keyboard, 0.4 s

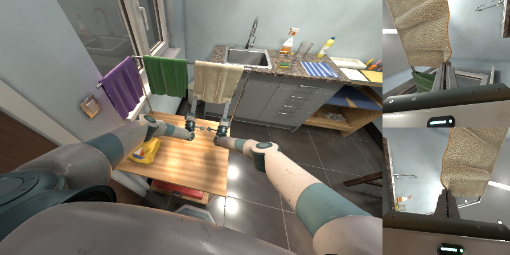R 236 559 641, 19 -56 80, -13 -83 -55, 3. L 30 558 686, 20 -56 80, 13 83 55, 4. Base. Head 14 52. Camera 1619, 0 79 61, 100 0 0

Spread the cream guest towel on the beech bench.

R> a7 r7 s37 k11 j3 x3 L> a9 r6 s34 k11 j3 z2
